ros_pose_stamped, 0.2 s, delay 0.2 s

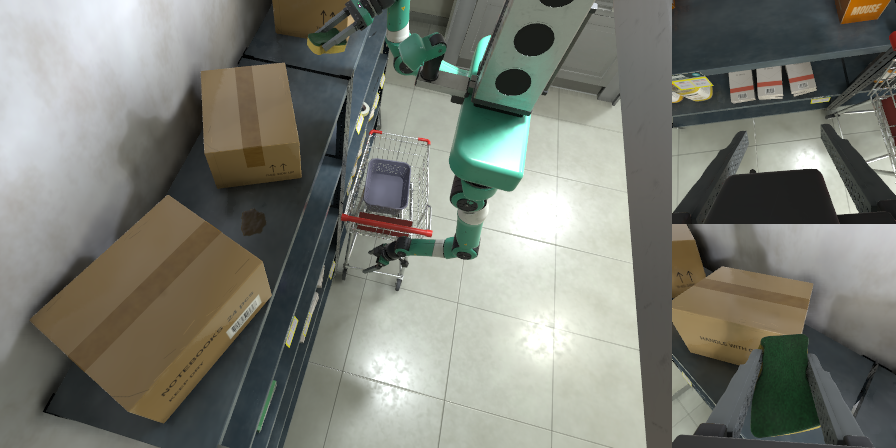R 507 -1 1851, 68 56 -48, 63 -77 0, 47. L 238 199 984, 48 0 -88, 0 -100 0, 80. Base. Camera 183 997 2661, 12 -48 -87, -95 -30 3
right_pose: {position: {x: 0.5066, y: -0.0014, z: 1.8508}, orientation: {x: -0.810, y: -0.289, z: -0.480, w: 0.174}}
right_gripper: {position: 0.0470}
left_pose: {position: {x: 0.2380, y: 0.1989, z: 0.9835}, orientation: {x: -0.969, y: 0.000, z: -0.247, w: 0.000}}
left_gripper: {position: 0.0800}
base: {forward: 0.0000, left: 0.0000, turn_left: 0.000}

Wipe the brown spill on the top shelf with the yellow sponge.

right_pose: {position: {x: 0.5065, y: -0.0010, z: 1.8505}, orientation: {x: -0.810, y: -0.288, z: -0.480, w: 0.174}}
right_gripper: {position: 0.0450}
left_pose: {position: {x: 0.2378, y: 0.1996, z: 0.9837}, orientation: {x: -0.969, y: 0.000, z: -0.247, w: 0.000}}
base: {forward: -0.0142, left: 0.0877, turn_left: -0.085}
